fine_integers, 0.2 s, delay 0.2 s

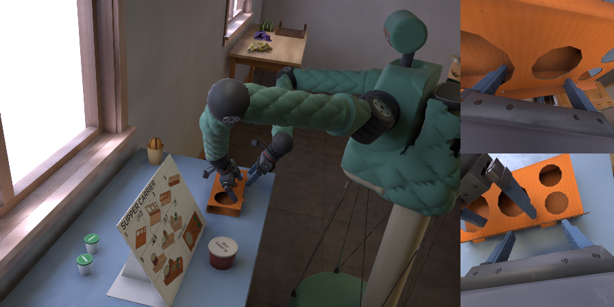R 479 260 60, 46 26 -85, 45 -89 -3, 90. L 488 334 34, -27 -46 -85, 44 -84 31, 109. Base. Camera -243 1596 972, 47 -75 -47, -82 -57 10
47920,26026,5992,-28034,-6606,-7912,8978,48848,33353,3424,26228,5456,-5232,10937,0,0,0

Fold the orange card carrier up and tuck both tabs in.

47295,25610,5221,-28303,-6440,-8159,9000,48872,33341,2724,26211,5315,-5100,11000,3,5,1
